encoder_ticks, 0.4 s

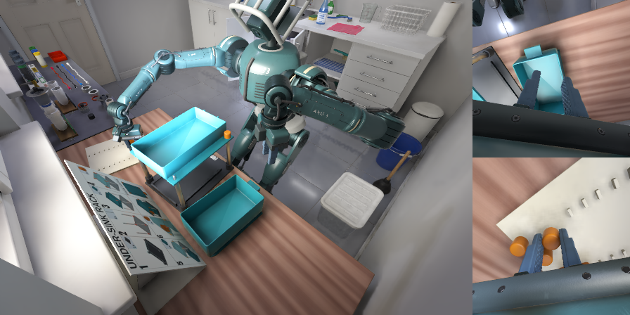R joints 94 24 -121 51 -67 70 -40, 613 -250 39, 0 1 -100, 88 -48 0, 25. L joints 118 72 -91 115 109 -110 21, 359 330 277, -1 0 -100, 42 91 0, 33. Torso joints 313. Base. Camera 734 624 742, -45 -54 -71, -77 64 0
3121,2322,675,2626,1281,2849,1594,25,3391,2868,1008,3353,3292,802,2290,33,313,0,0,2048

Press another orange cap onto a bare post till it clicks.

3255,2391,658,2850,1285,2873,1639,14,3391,2868,1008,3353,3293,801,2290,33,313,0,0,2048
